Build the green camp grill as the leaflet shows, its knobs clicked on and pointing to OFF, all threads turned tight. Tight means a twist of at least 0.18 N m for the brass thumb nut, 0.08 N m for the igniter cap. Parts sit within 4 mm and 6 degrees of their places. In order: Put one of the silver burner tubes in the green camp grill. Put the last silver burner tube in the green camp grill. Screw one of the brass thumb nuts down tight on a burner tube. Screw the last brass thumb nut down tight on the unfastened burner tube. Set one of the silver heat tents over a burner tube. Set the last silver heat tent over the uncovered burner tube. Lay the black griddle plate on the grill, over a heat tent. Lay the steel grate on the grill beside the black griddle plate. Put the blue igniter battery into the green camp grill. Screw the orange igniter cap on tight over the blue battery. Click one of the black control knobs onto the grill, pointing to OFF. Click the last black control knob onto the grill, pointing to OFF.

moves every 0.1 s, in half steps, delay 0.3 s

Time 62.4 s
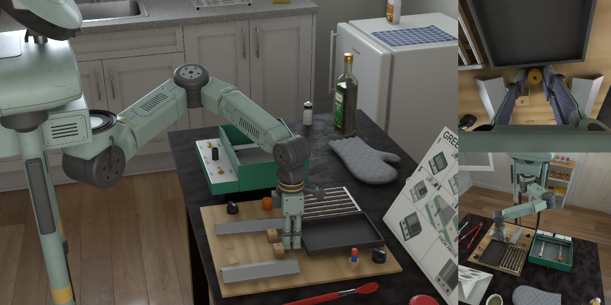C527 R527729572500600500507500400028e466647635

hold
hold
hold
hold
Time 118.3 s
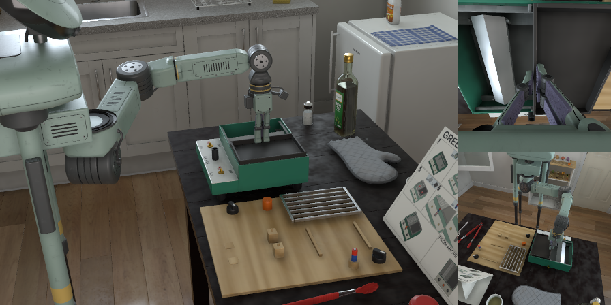C527 R514703670501600497520497402006e425649654

hold
hold
hold
R501474499504500502500
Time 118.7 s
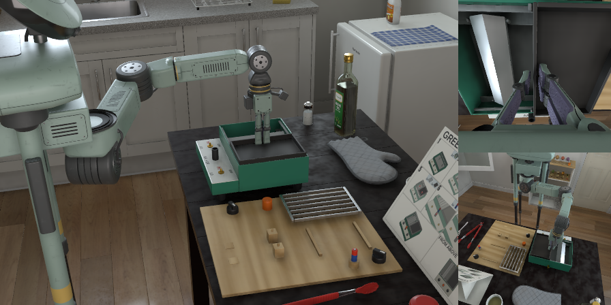C527 R514704670501600497520496402014e425650654

R504452493506500503538
R522456465504502502500
R541476439
R556492422501502501500
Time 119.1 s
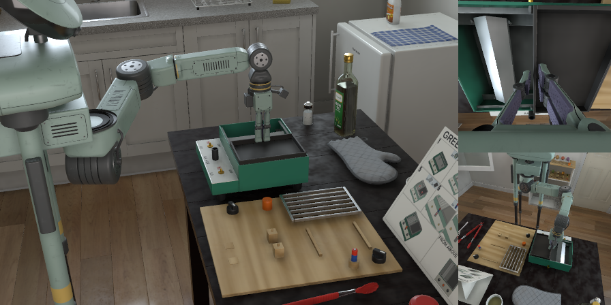C527 R514700670501600498520498402014e425649654

R561498418
R563500416
R565500417
R568500420500502500500
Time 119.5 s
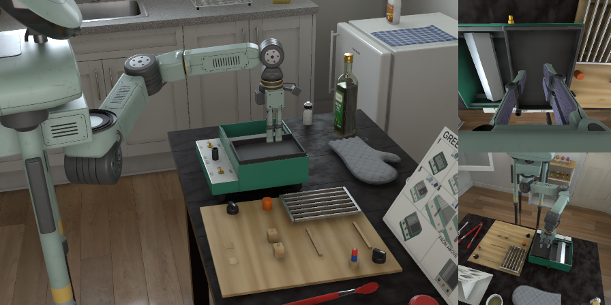C527 R523695657500600500519500402037e432644652

R567502423
R570504423
R572508424
R567530434
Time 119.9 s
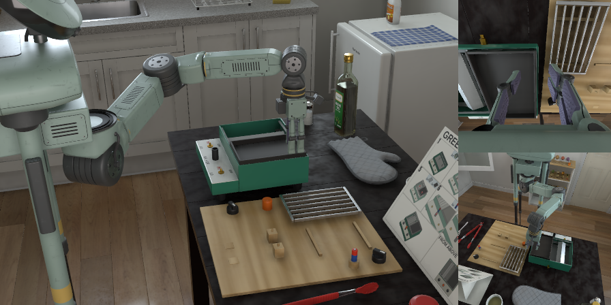C527 R537695639499600500518500402052e446643647

R560554444
R557566449499502499500
R549562456
R535554467
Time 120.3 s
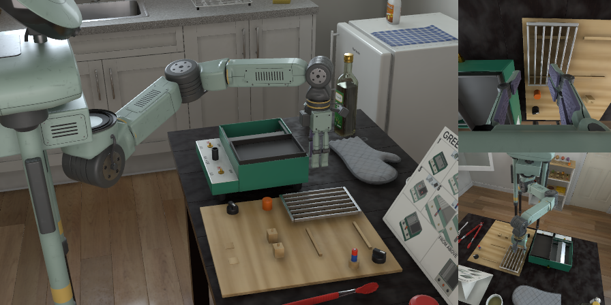C527 R551700624499600500518500402052e461645638

R520544481
R510524493
hold
R499500501
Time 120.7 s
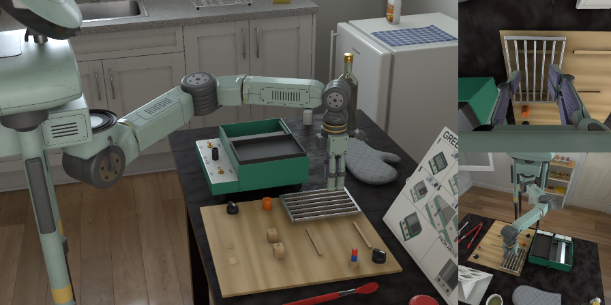C527 R560712615499600500517500402052e471652632

hold
hold
hold
hold
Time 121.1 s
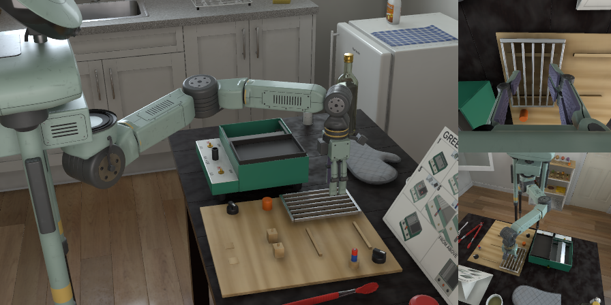C527 R561714615500600500517500402052e472653631

R479516498e483510516
R458534496e466518532
R453544497
R462540497
R476544498
R493540498
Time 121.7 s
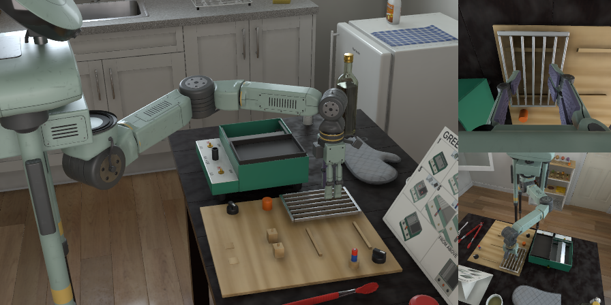C527 R557718614500600500517500401052e469655635

R500526500
hold
hold
R500500500500500500460
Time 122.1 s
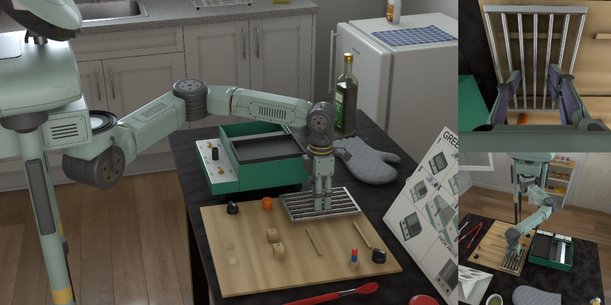C527 R551727614500600500517500402052e465659639

R500500500500500500460
R500500500500500500460
R500500500500500500490
R500500500500500500490
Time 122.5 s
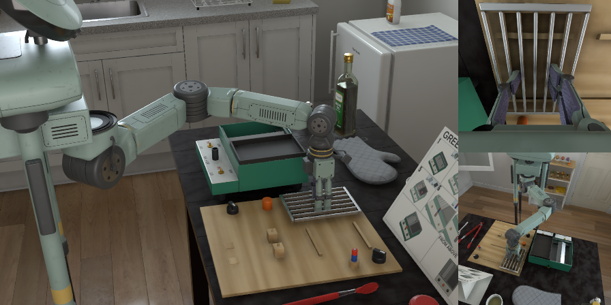C527 R551728614500600500517500402049e465660639

R500500500500500500490
hold
hold
hold
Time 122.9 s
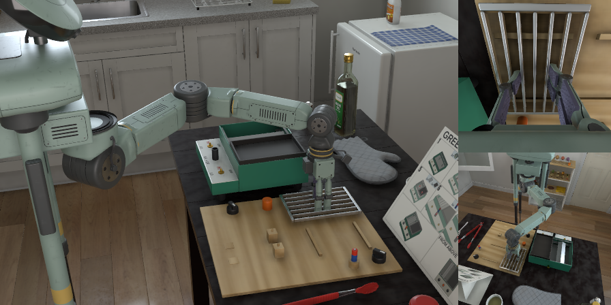C527 R551728614500600500517500401048e465660639

hold
R500478500
R500454500
R498424504
R497406508
